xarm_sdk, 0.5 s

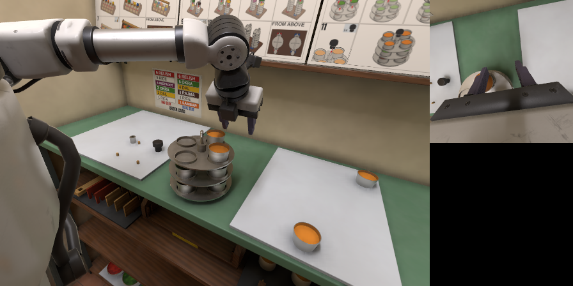R 722 54 159, 53 4 -85, 8 -100 0, 57. Camera 274 -114 364, 78 40 -48, 48 -88 5
arm.set_servo_cartesian([722.4, 53.8, 158.7, 179.8, -31.9, 4.7])
arm.set_gripper_position(443)

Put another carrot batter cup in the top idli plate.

arm.set_servo_cartesian([781.5, -79.4, 129.3, 180.1, -32.1, -13.6])
arm.set_gripper_position(513)
